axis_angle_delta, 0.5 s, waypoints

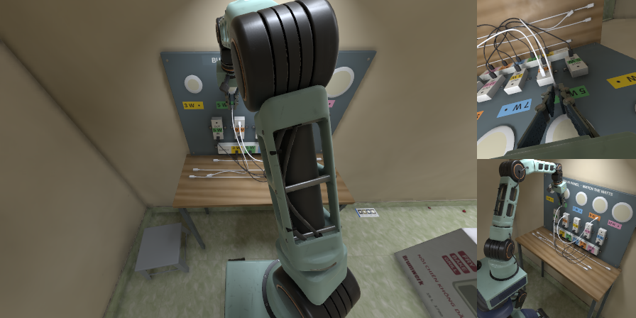R 646 147 346, 37 1 -93, 0 100 1, 11. Base. Camera 0 133 684, 69 -1 -72, -2 -100 0

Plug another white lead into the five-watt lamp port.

position: 1.3 0.0 -0.1; rotation: -0.12 -0.99 0.02 0.4; gripper: 0.0
base: 0.0 0.0 0.0
